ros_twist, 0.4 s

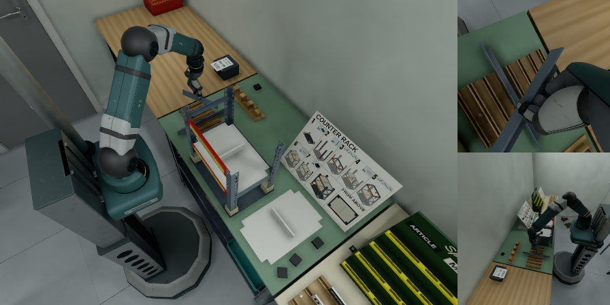R 474 312 1018, 25 -54 -80, -33 73 -60, 0, tips 33 54 117, 20 48 122, 5 40 64. Base. Camera 164 -531 1908, 25 48 -84, 88 -47 0

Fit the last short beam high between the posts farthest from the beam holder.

twist: {linear: {x: 0.000, y: -0.080, z: 0.164}, angular: {x: 0.02, y: 0.02, z: -1.67}}
gripper: {position: 0.000}
thumb: {thumb_x: 0.000, thumb_y: 0.000, thumb_z: 0.000}
index: {index_x: 0.000, index_y: 0.000, index_z: 0.000}
middle: {middle_x: 0.000, middle_y: 0.000, middle_z: 0.000}
cmd_vel: {linear: {x: 0.000, y: 0.000}, angular: {z: 0.000}}
